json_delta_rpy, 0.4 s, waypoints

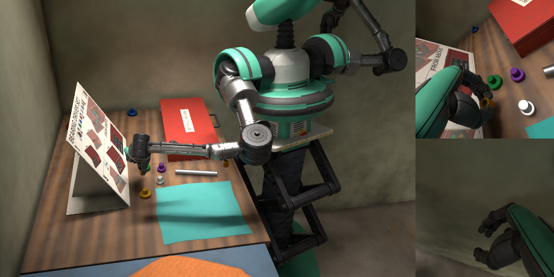R 240 -398 360, -1 -1 -100, 89 -45 0, 26, tips 15 26 124, 23 67 125, 6 67 125, -10 40 66, -21 39 60. L 80 543 55, 17 -4 -98, -95 25 -17, 11, tips 15 -33 124, 23 -57 125, 6 -60 125, -10 -43 56, -22 -42 51. Base. Camera -930 904 810, 73 -45 -51, -50 -86 3

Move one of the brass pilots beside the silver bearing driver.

{"right": {"position": {"x": 0.3, "y": 0.1, "z": 0.4}, "thumb": {"thumb_x": 0.2, "thumb_y": -0.1, "thumb_z": -0.2}, "index": {"index_x": 0.1, "index_y": 0.4, "index_z": 0.0}, "middle": {"middle_x": 0.0, "middle_y": 0.2, "middle_z": 0.0}, "ring": {"ring_x": 0.0, "ring_y": 0.1, "ring_z": 0.1}, "little": {"little_x": 0.0, "little_y": 0.0, "little_z": -0.1}}, "left": {"position": {"x": -0.4, "y": -0.1, "z": -31.7}, "grip": 0.00, "thumb": {"thumb_x": 0.2, "thumb_y": -10.5, "thumb_z": -4.0}, "index": {"index_x": -0.6, "index_y": 2.4, "index_z": -0.8}, "middle": {"middle_x": -0.4, "middle_y": 7.4, "middle_z": -3.4}, "ring": {"ring_x": -0.1, "ring_y": -0.3, "ring_z": -0.2}, "little": {"little_x": 0.7, "little_y": 0.9, "little_z": 0.7}}}
